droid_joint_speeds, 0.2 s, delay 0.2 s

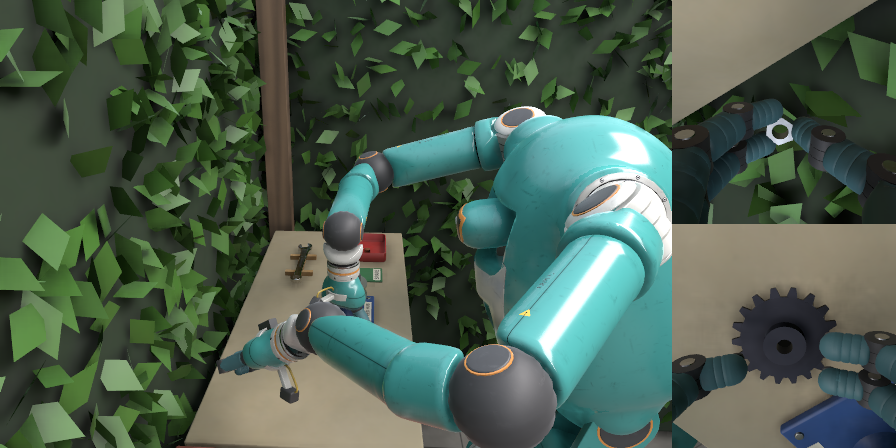R joints 80 30 -73 100 -107 88 -60, 398 2 30, -1 1 -100, 82 -58 -1, 40, tips 0 -30 130, 12 28 130, -12 27 130. L joints 63 69 -67 111 -142 31 121, 569 164 93, 66 -44 -61, 67 71 22, 6, tips 0 13 145, 12 -9 147, -12 -12 146. Torso joints 470. Base. Camera 355 895 652, 6 -92 -39, -100 -6 -1

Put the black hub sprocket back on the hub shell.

[-0.02, -0.01, -0.02, -0.03, -0.03, -0.03, -0.01, 0.68, 0.000, 0.000, 0.000, 0.000, 0.000, 0.000, 0.000, 0.000, 0.000, 0.00, 0.00, 0.00, 0.00, 0.00, 0.00, 0.00, 1.00, 0.000, 0.000, 0.000, 0.000, 0.000, 0.000, 0.000, 0.000, 0.000, 0.000, 0.000, 0.000, 0.00]
